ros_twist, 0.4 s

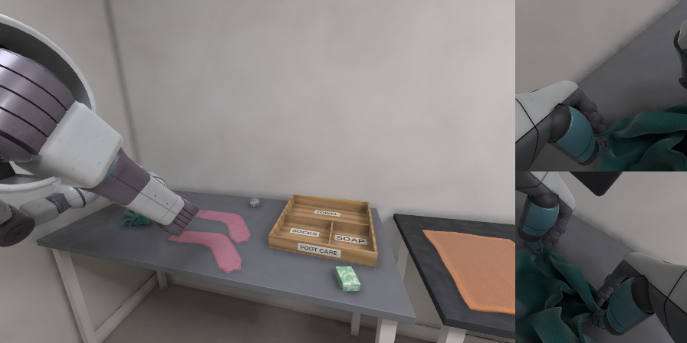R 697 220 30, 1 0 -100, 98 -18 1, 5, tips 22 43 154, 30 71 155, 6 67 155. L 781 375 22, 1 0 -100, -99 15 -1, 4, tips 22 -49 151, 29 -72 153, 5 -73 153. Base. Camera -190 -632 558, 91 30 -29, 30 -95 -4

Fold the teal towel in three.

right_twist: {linear: {x: -0.001, y: -0.001, z: 0.006}, angular: {x: 0.00, y: 0.00, z: 0.00}}
right_gripper: {position: 0.000}
right_thumb: {thumb_x: 0.000, thumb_y: 0.006, thumb_z: 0.000}
right_index: {index_x: 0.000, index_y: -0.014, index_z: -0.001}
right_middle: {middle_x: 0.000, middle_y: -0.009, middle_z: 0.001}
left_twist: {linear: {x: -0.004, y: -0.001, z: 0.008}, angular: {x: 0.00, y: 0.00, z: 0.00}}
left_gripper: {position: 0.000}
left_thumb: {thumb_x: -0.001, thumb_y: -0.003, thumb_z: 0.001}
left_index: {index_x: 0.001, index_y: 0.003, index_z: -0.001}
left_middle: {middle_x: 0.002, middle_y: 0.003, middle_z: 0.000}
cmd_vel: {linear: {x: 0.000, y: 0.000}, angular: {z: 0.000}}
